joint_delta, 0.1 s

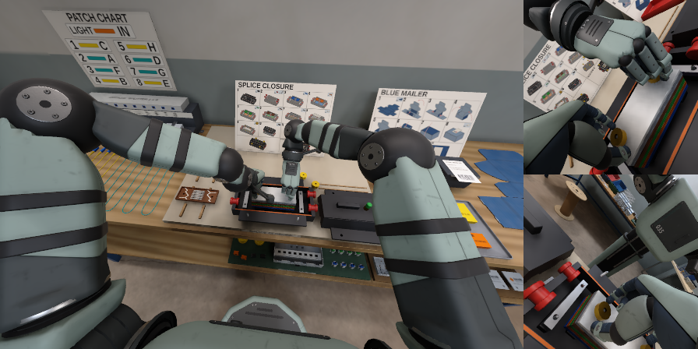R joints 119 -7 20 62 -16 -92 -140, 482 -54 98, 0 0 -100, -100 7 0, 20, tips 12 17 104, 13 62 105, 5 37 62, -8 34 55. L joints 132 17 51 121 46 15 -5, 478 57 98, 1 0 -100, -97 23 -1, 18, tips 13 -18 104, 13 -61 105, 6 -36 62, -8 -33 55. Torso joints 672. Base. Head 6 49. Camera 133 8 582, 65 7 -75, 10 -99 0

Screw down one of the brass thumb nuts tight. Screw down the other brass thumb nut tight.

R501501501502501502502499t501502500i500498500m500500500r500500500 L500500500500499499499498t500497500i500501500m500500500r500500500 B500500500
